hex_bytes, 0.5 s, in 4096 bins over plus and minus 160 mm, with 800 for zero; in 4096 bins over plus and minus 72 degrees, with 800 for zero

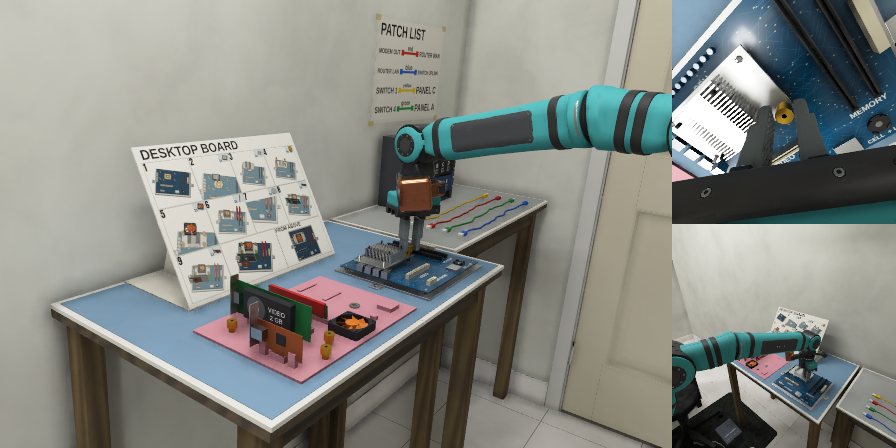R 184 375 1169, 0 100 0, 89 0 45, 21. Base. Camera 1225, 2 28 96, 100 -6 0

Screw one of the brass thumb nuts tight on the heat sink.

7F77FE8097FA7F9E6BFFF800800800
